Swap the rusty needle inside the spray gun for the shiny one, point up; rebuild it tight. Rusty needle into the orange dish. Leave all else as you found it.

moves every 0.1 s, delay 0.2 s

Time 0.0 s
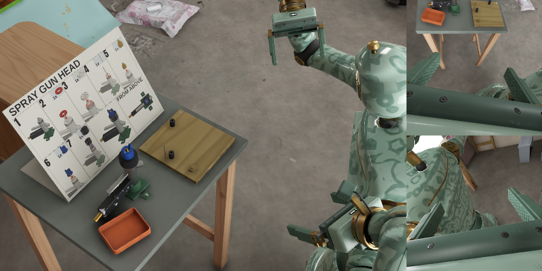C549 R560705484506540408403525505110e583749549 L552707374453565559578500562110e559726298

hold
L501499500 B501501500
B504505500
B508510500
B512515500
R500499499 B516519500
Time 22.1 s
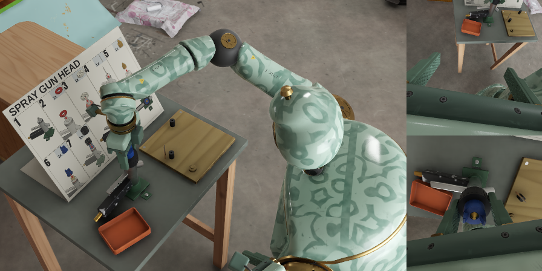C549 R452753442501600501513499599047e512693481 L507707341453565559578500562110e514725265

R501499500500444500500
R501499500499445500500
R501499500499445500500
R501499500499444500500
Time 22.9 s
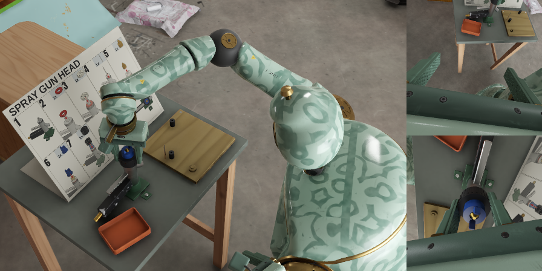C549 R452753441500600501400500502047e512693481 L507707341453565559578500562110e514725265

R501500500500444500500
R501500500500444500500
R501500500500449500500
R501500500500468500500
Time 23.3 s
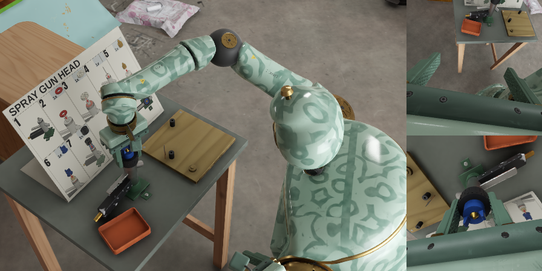C549 R452753442500600501432501427047e513693482 L507707341453565559578500562110e514725265

R501500500500488500500
hold
hold
R500500500500500500510
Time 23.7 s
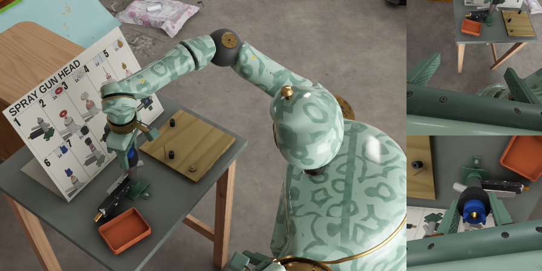C549 R452753442500600501475501403047e513693482 L507707341453565559578500562110e514725265

hold
hold
R501499500
R501499500500504500500
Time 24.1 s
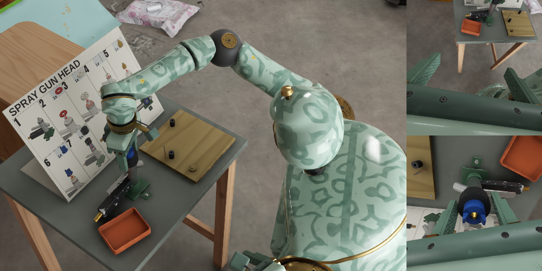C549 R452753442500600501475501403057e512693482 L507707341453565559578500562110e514725265

R501499500500523500500
R500499500500544500500
R500499500500554500500
R501499500500556500500
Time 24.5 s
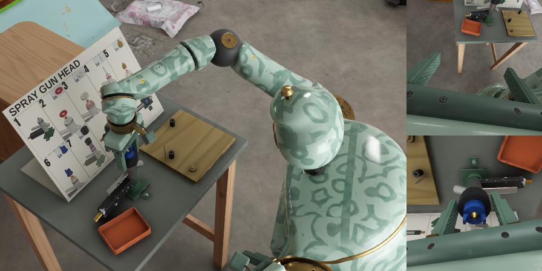C549 R452753442500600501453501412057e512693482 L507707341453565559578500562110e514725265

R501500500500555500500e501496498
R500500500500555500500
R500499500500556500500
R501500500500556500500
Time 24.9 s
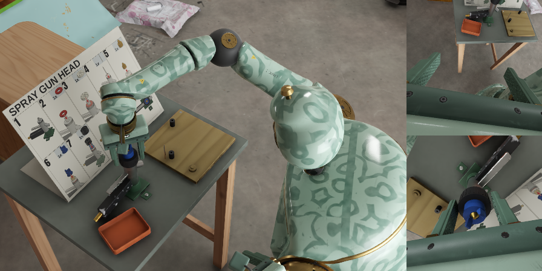C549 R452753442501600501403501476057e513692481 L507707341453565559578500562110e514725265

R501499500500556500500
R501499500500555500500
R500499500500555501500
R500499500500556500500
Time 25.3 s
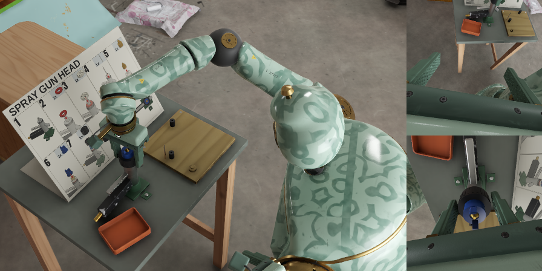C549 R452753442501600501417500556057e513692481 L507707341453565559578500562110e514725265

R501499500500556500500
R501500500500555500500
R501499500500556500500
R500499500500556500500
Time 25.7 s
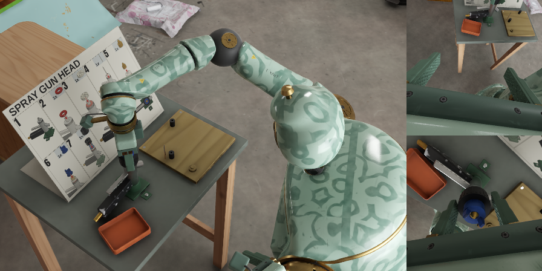C549 R452753442500600500486500599057e513692481 L507707341453565559578500562110e514725265

R500499500500555500500
R501500500500555500500
R501500500500556500500
R501499500500556500500
